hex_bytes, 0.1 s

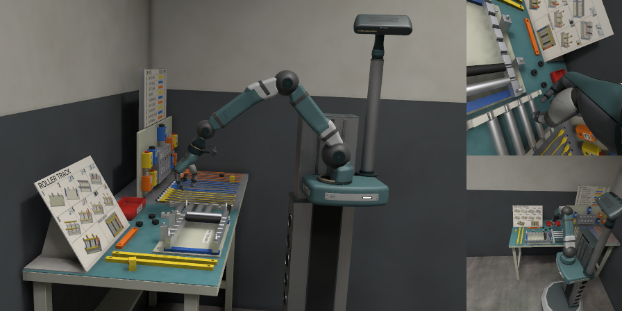R -163 491 1859, 15 95 26, -91 24 -34, 13, tips 16 27 124, 15 67 126, 6 44 74. Base. Camera 628, 1 19 98, 100 -4 0

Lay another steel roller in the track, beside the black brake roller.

7868178177C484F8CBDC0800800800800800800800800800800800800
